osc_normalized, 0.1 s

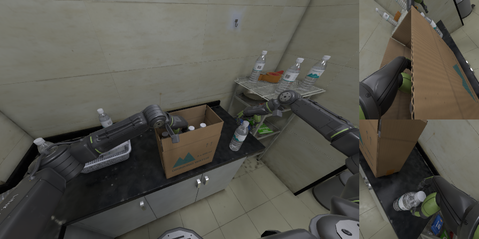R 500 -476 987, -2 0 -100, 78 62 -2, 52, tips 15 13 124, 24 80 125, 6 81 125, -10 40 66, -21 40 59. L 501 -102 996, 19 1 -98, -40 91 -7, 20, tips 15 -29 124, 24 -63 125, 6 -65 125, -10 -43 56, -22 -42 51. Base. Head -12 41. Camera 107 -21 1443, 74 -16 -65, -21 -98 0

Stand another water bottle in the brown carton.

[0.000, 0.000, 0.000, 0.000, 0.000, 0.000, -0.08, 0.000, 0.000, 0.000, 0.000, 0.000, 0.000, 0.000, 0.000, 0.000, 0.000, 0.000, 0.000, 0.000, 0.000, 0.000, 0.000, 0.000, 0.000, 0.000, 0.000, 0.000, 0.89, 0.000, 0.000, 0.000, 0.000, 0.000, 0.000, -0.004, 0.007, -0.001, 0.000, 0.000, 0.000, 0.000, 0.000, 0.000, 0.000, 0.000, 0.000, 0.000, 0.000]
